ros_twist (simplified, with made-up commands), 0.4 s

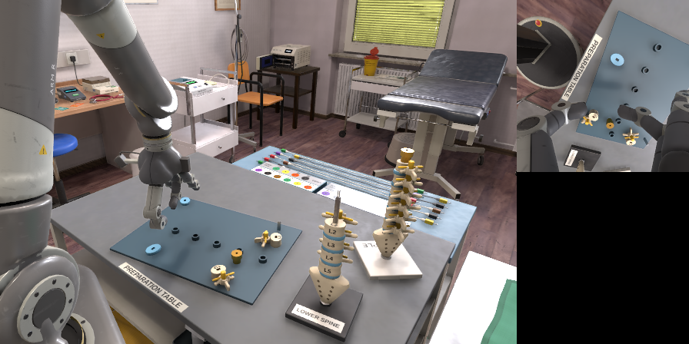R 363 313 938, 3 1 -100, 69 72 3, 47, tips 0 -37 159, 30 121 160, 0 34 160, -30 123 159. Base. Camera 111 -409 1405, 52 74 -43, 82 -57 1

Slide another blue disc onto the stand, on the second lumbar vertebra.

twist: {linear: {x: -0.037, y: 0.136, z: -0.130}, angular: {x: 0.00, y: 0.02, z: -0.48}}
gripper: {position: 0.048}
thumb: {thumb_x: 0.000, thumb_y: 0.000, thumb_z: 0.000}
index: {index_x: 0.000, index_y: 0.006, index_z: -0.003}
middle: {middle_x: 0.000, middle_y: 0.000, middle_z: 0.000}
ring: {ring_x: 0.000, ring_y: 0.000, ring_z: 0.000}
cmd_vel: {linear: {x: 0.000, y: 0.000}, angular: {z: 0.000}}
